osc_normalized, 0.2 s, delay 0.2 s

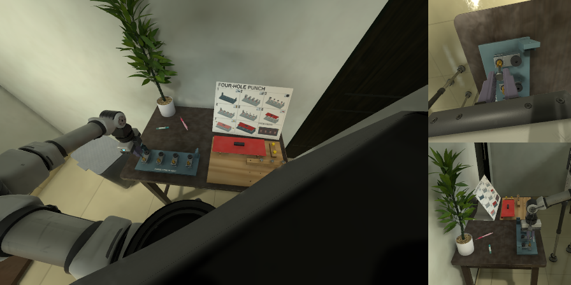R 749 111 112, 0 0 -100, 86 -50 1, 15. Camera 235 -35 704, 53 -28 -80, -47 -88 0

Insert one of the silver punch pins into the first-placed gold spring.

[-0.001, 0.000, -0.031, 0.000, 0.000, 0.000, 0.85]
